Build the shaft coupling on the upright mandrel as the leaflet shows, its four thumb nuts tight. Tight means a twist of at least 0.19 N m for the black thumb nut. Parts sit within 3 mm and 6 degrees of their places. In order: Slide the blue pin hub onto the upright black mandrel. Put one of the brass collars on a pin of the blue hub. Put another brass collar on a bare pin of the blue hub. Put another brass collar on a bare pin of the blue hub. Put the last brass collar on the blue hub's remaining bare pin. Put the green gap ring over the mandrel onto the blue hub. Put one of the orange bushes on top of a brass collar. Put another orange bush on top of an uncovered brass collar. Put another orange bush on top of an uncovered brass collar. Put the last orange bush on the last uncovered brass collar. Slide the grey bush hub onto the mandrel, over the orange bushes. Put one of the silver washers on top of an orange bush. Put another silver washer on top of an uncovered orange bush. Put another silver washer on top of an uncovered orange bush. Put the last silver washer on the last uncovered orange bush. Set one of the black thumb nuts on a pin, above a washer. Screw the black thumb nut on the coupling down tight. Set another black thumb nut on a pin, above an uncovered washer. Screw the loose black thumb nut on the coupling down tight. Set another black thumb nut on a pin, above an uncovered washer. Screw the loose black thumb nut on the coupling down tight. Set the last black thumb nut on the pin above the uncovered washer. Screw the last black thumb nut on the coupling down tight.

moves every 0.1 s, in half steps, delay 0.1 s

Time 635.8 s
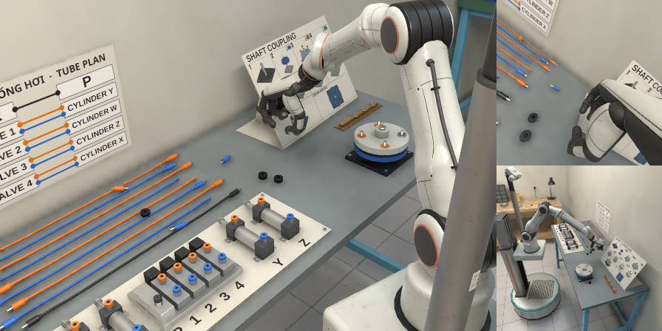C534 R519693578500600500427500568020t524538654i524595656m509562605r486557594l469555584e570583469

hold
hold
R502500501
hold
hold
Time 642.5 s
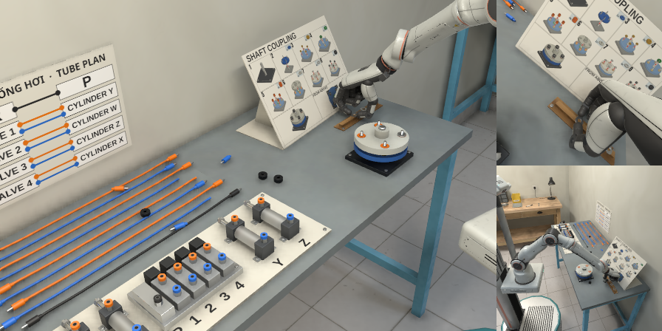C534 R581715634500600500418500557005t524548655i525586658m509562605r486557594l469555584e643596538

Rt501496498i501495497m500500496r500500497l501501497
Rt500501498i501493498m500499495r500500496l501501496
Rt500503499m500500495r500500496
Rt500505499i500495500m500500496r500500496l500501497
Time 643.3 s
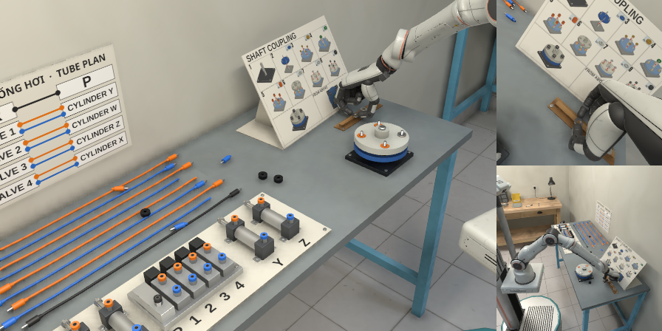C534 R581715634500600500418500557006t524544655i526581656m509562596r486557586l469557577e643596538

R501486498i501492497m500501496l500501497
R501470498500498500500m500501497r499501497l500501497
R501450496500496500500
R504434482500494500500t501510496m500502498r499502498
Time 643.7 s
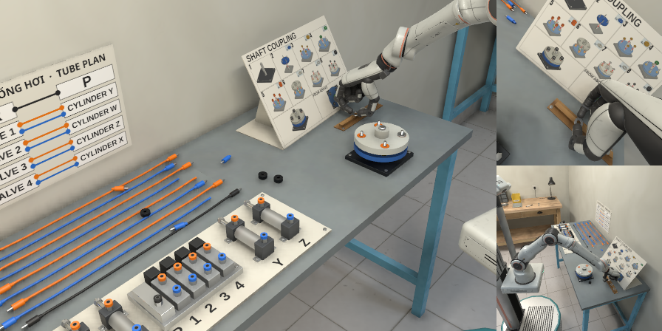C534 R581711634500600500417500556006t524544655i526581657m509562591r486558582l469559574e644593536

R508426460501492498500
R513438437500490500500
R519464413500490500500m500500499r500502499l501500499
R522488400498490499500
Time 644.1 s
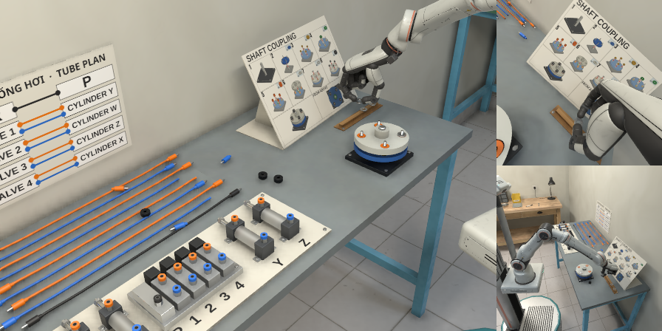C534 R582698626500600501414499552007t524544655i526581657m509564590r486560580l469559573e647585528

R522492395498488499500
R520492399498488499500
R520492401496490499500
R518494417496492499500
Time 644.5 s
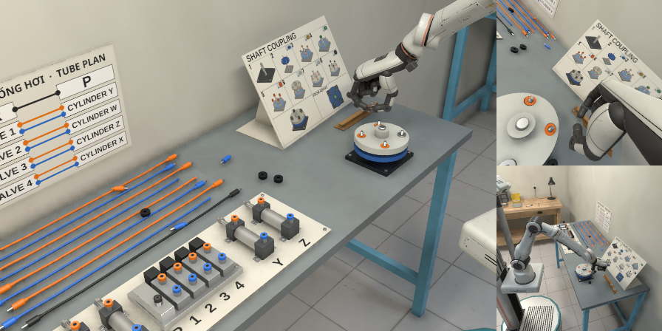C534 R587695604500600502411499545007t524544655i526581657m509564589r486561580l469559572e652575513

R514496439
R509498463
R504500482
hold
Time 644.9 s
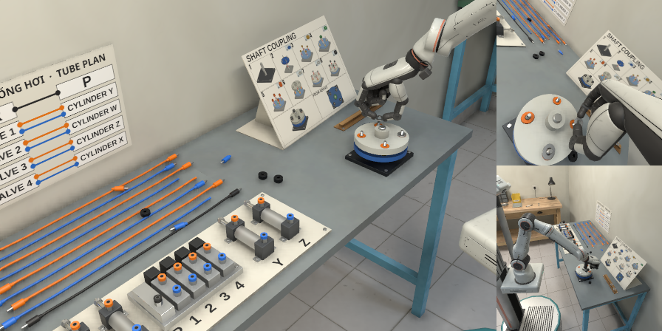C534 R589694591500600502409499542007t524544655i526581657m509564589r486561580l469559572e656571503

R503500499498498499500
hold
hold
R501500498
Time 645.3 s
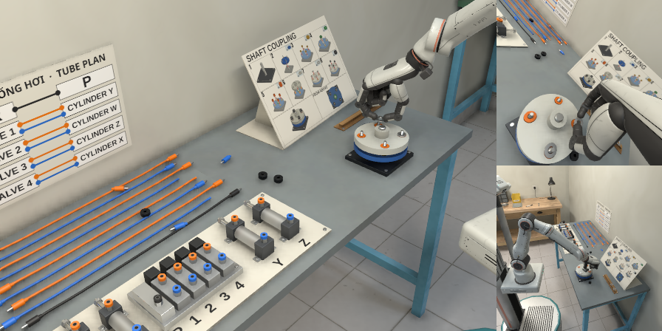C534 R589695590500600501409500541007t524544655i526581657m509564589r486561580l469559572e656571503

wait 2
R500500500
R499502504
R499506504
R499508502
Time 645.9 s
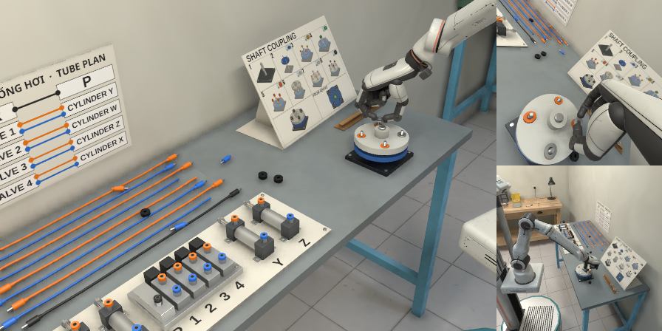C534 R589695591500600500409500541007t524544655i526581657m509564589r486561580l469559572e655572505

R500508500
R503508499
R503510499
R503510499
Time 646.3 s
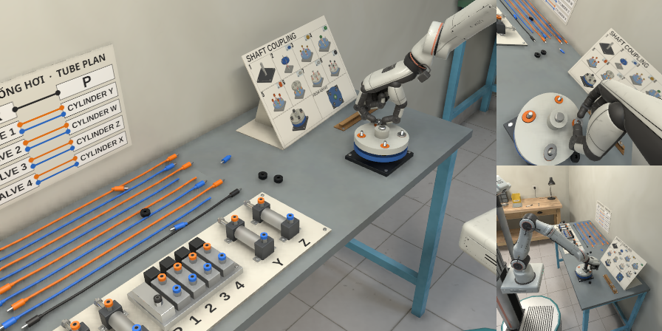C534 R589697591500600500409500541007t524544655i526581657m509564589r486561580l469559572e655572506

R503510499
R503508499
R501508498t502509496
R501498498
